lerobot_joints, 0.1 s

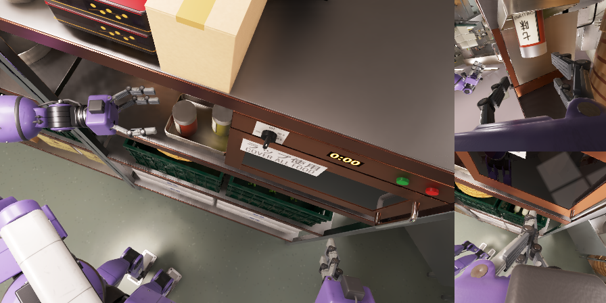R joints 27 88 50 98 102 -103 -2, 443 -457 191, 66 29 -69, 40 -91 0, 0. L joints 126 108 -110 134 77 16 24, 512 115 140, 59 -80 6, 81 59 -1, 93. Torso joints 511. Camera 286 -234 912, 31 14 -94, 55 -83 6
{"right_j1.pos": 26.7, "right_j2.pos": 88.1, "right_j3.pos": 50.4, "right_j4.pos": 98.0, "right_j5.pos": 101.9, "right_j6.pos": -103.5, "right_j7.pos": -1.9, "right_grip.pos": 0, "left_j1.pos": 126.0, "left_j2.pos": 108.1, "left_j3.pos": -109.9, "left_j4.pos": 134.2, "left_j5.pos": 77.4, "left_j6.pos": 16.4, "left_j7.pos": 24.0, "left_grip.pos": 73, "t1.pos": 510.8}

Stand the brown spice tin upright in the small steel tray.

{"right_j1.pos": 26.7, "right_j2.pos": 88.1, "right_j3.pos": 50.3, "right_j4.pos": 98.0, "right_j5.pos": 101.9, "right_j6.pos": -103.4, "right_j7.pos": -2.0, "right_grip.pos": 0, "left_j1.pos": 125.0, "left_j2.pos": 110.7, "left_j3.pos": -109.9, "left_j4.pos": 134.1, "left_j5.pos": 67.4, "left_j6.pos": 21.6, "left_j7.pos": 32.9, "left_grip.pos": 73, "t1.pos": 510.8}
